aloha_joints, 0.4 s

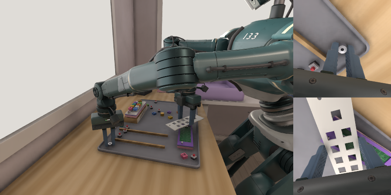R joints 93 19 -110 125 -98 72 -113, 281 -36 59, -2 0 -100, -63 78 1, 57. L joints 87 13 -112 56 -79 70 -25, 580 113 20, -1 1 -100, 92 40 0, 15. Torso joints 337. Base. Camera 376 629 390, 11 -94 -33, -99 -12 0
[1.521, 0.232, -1.958, 0.973, -1.380, 1.223, -0.441, 0.13, 1.621, 0.338, -1.928, 2.188, -1.717, 1.264, -1.964, 0.52, 0.337, 0.000, 0.000, 0.000]

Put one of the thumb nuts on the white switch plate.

[1.521, 0.232, -1.958, 0.974, -1.380, 1.223, -0.441, 0.08, 1.635, 0.272, -1.951, 2.262, -1.747, 1.250, -2.408, 0.47, 0.337, 0.000, 0.000, 0.000]
